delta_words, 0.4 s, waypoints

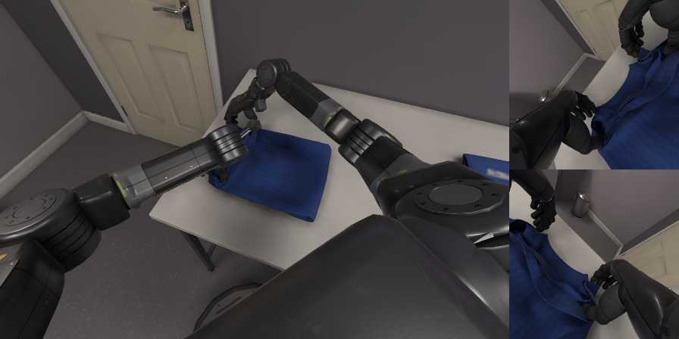R -36 560 558, 9 100 -2, -98 9 19, 45, tips 15 17 124, 21 77 125, 4 77 125, -13 77 122, -27 79 110. L -109 563 378, 6 100 -6, 74 -8 -66, 42, tips 15 -19 124, 21 -75 125, 4 -76 125, -13 -76 121, -28 -78 109. Base. Head -31 54. Camera 1423, 0 82 57, 100 -1 0

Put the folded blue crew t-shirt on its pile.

R left 2 up 4 near 2 tipleft 1 open 10t500495500i500506500m500505500r500506500l500506500 L left 1 up 4 away 2 tipaway 1 ccw 1 tipleft 1 open 10t500506500i500495500m500495500r500495500l500495500 B500500500 E501500
